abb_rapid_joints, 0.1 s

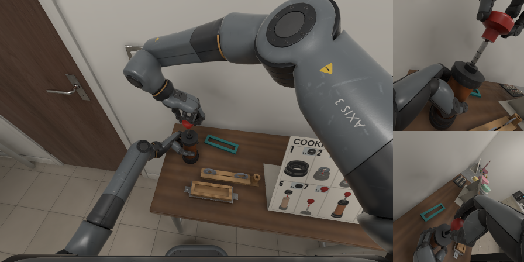R joints 108 11 -113 58 -70 100 -27, 520 28 244, 0 -2 -100, -9 -100 2, 30, tips 17 22 123, 25 67 124, 6 71 124, -14 43 56. L joints 0 13 -17 97 72 -46 6, 514 13 81, -14 -89 -44, -98 18 -4, 36, tips 17 -16 123, 25 -67 124, 6 -72 124, -14 -43 56. Torso joints 801. Base. Head 0 53. Camera 124 0 698, 61 0 -79, 0 -100 0
T_ROB_R: MoveAbsJ [108.1,11.1,-112.6,58.0,-69.8,99.7,-27.3], vmax, fine, tool0;
T_ROB_R: g_MoveTo 30.3;
T_ROB_R: Set_thumb [16.9,22.1,123.2];
T_ROB_R: Set_index [25.3,66.6,124.3];
T_ROB_R: Set_middle [5.6,71.0,124.4];
T_ROB_R: Set_ring [-13.6,43.3,56.1];
T_ROB_L: MoveAbsJ [0.5,13.2,-16.9,96.7,72.5,-46.5,6.0], vmax, fine, tool0;
T_ROB_L: g_MoveTo 36.4;
T_ROB_L: Set_thumb [16.6,-16.4,123.0];
T_ROB_L: Set_index [25.3,-66.7,123.8];
T_ROB_L: Set_middle [5.6,-71.7,124.2];
T_ROB_L: Set_ring [-13.6,-43.3,56.4];
Set_torso [800.8];
Set_base [0.0,0.0,0.0];
Set_head [0.0,52.6];

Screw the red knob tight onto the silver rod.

T_ROB_R: MoveAbsJ [102.1,8.6,-111.8,45.2,-60.4,107.0,-10.4], vmax, fine, tool0;
T_ROB_R: g_MoveTo 15.2;
T_ROB_R: Set_thumb [22.0,57.0,111.1];
T_ROB_R: Set_index [24.3,49.7,118.4];
T_ROB_R: Set_middle [5.6,52.9,117.5];
T_ROB_R: Set_ring [-13.4,42.7,56.3];
T_ROB_L: MoveAbsJ [0.5,13.2,-16.9,96.6,72.4,-46.4,6.1], vmax, fine, tool0;
T_ROB_L: g_MoveTo 21.8;
T_ROB_L: Set_thumb [18.5,-51.3,114.0];
T_ROB_L: Set_index [25.3,-52.3,119.6];
T_ROB_L: Set_middle [4.6,-52.8,117.2];
T_ROB_L: Set_ring [-13.5,-42.8,56.1];
